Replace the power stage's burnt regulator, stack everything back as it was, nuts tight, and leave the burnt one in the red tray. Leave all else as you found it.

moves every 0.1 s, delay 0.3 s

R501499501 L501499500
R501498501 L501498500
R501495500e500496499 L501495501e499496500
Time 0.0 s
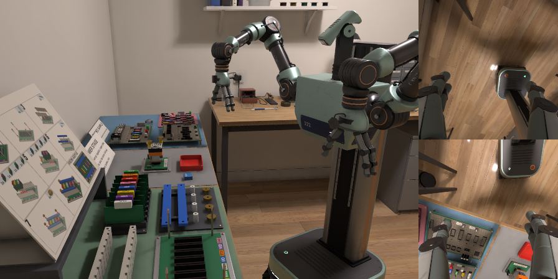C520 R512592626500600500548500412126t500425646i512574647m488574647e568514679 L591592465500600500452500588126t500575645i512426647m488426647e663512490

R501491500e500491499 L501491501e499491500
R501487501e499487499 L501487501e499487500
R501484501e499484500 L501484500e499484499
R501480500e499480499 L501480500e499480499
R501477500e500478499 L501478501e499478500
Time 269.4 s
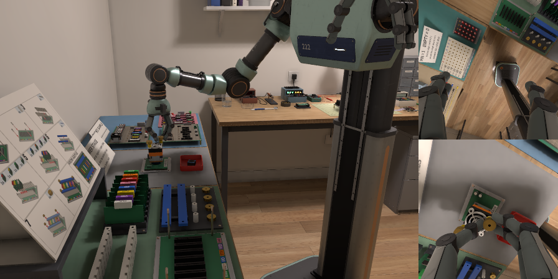C520 R452606558500600500583500556013t500485645i512514646m488515646e524561589 L566510407500600500452500588126t500575645i512426647m488426647e639429431

R501499501500494500500t500499500i500501500m500501500
R501499501500488500500t500498500i500502500m500502500
R501499501500476500500t500497500i500503500m500503500
R501499500500463500500t500496500i500504500m500504500
R502499500500452500500
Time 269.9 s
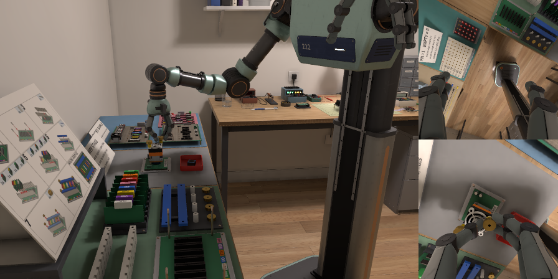C520 R452606558500600500581500559014t500484646i512515646m488515646e524561589 L566510407500600500452500588126t500575645i512426647m488426647e639429431

R502499500500446501500t500497500
R502499500499441501500i500502500
R502499501500439500500m500501500
R502499501500440500500m500501500
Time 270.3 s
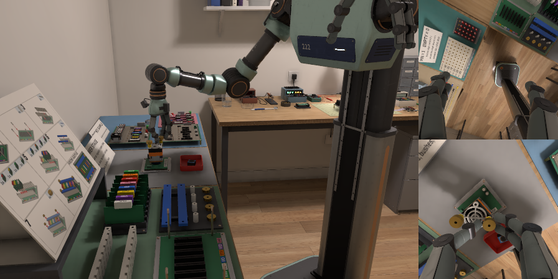C520 R452606558500600500544500590022t500480646i512519646m488519646e524561589 L566510407500600500452500588126t500575645i512426647m488426647e639429431

R502499501500441500500
R501499501500441500500
R501499501500442501500
R501499501500442501500
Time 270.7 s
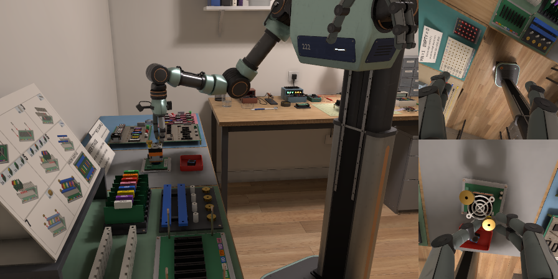C520 R453606557500600500461500592025t500478646i512520646m488520646e525562589 L566510407500600500452500588126t500575645i512426647m488426647e639429431

R502499502500442500500
R501499502500441500500
R501499502500441500500
R500499502500442500500
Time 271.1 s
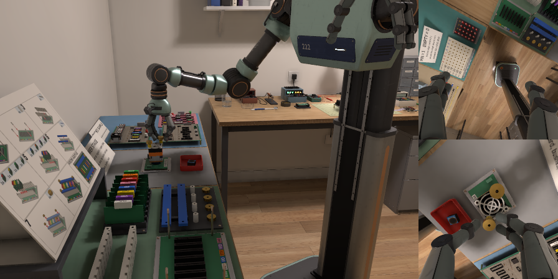C520 R453606558500600500406500533025t500478646i512521646m488521646e525562589 L566510407500600500452500588126t500575645i512426647m488426647e639429431

R500499502500442500500
R500499501500441501500
R500499501500441501500
R500499501500441500500
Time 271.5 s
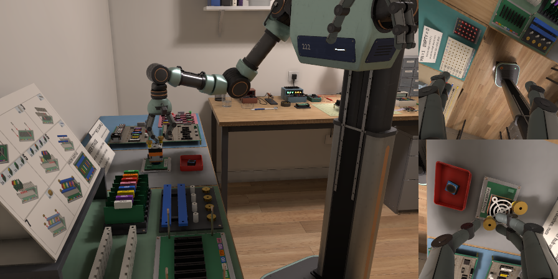C520 R453606558500600500412500452025t500478646i512521646m488521646e525562590 L566510407500600500452500588126t500575645i512426647m488426647e639429431

R500499501500442500500
R500499500500442500500
R500499500500442501500
R500499500500442501500
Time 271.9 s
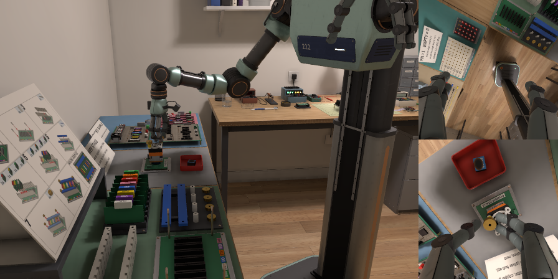C520 R453606558500600500478500402025t500478646i512521646m488521646e525561590 L566510407500600500452500588126t500575645i512426647m488426647e639429431

R500499500500442501500
R500499500500441500500
R500499499500443500500
R501499499500442500500
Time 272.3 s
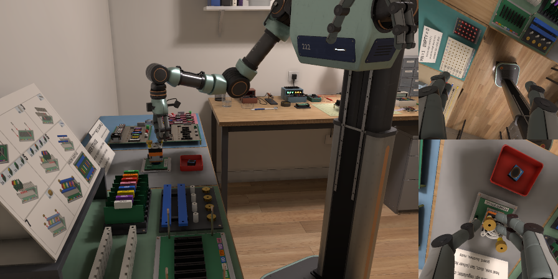C520 R452606558500600500557500418025t500478646i512521646m488521646e524561590 L566510407500600500452500588126t500575645i512426647m488426647e639429431

R501499500500449501500
R501499500500458501500
R501499500500475500500
R501499500500490500500
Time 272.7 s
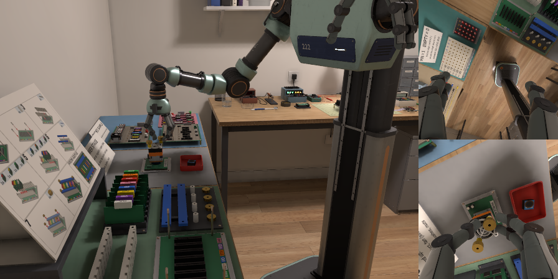C520 R452606558500600500599500488025t500478646i512521646m488521646e524561589 L566510407500600500452500588126t500575645i512426647m488426647e639429431

hold
hold
Rt500504500i500497500m500497500
R501499501500501500500t500506500i500496500m500495500
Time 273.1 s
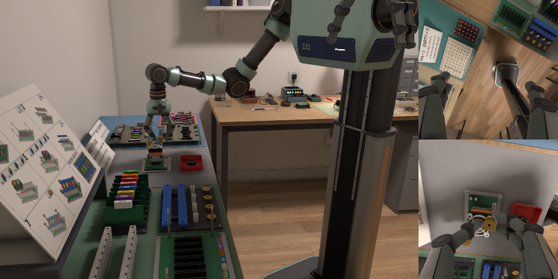C520 R452606558500600500596500528025t500478646i512521646m488521646e524561589 L566510407500600500452500588126t500575645i512426647m488426647e639429431

R501499501500502500500i500496500
R501499501500505500500t500506500i500496500m500495500
R501499501500517500500t500501500i500496500m500495500
R501499501500532500500i500496500m500498500
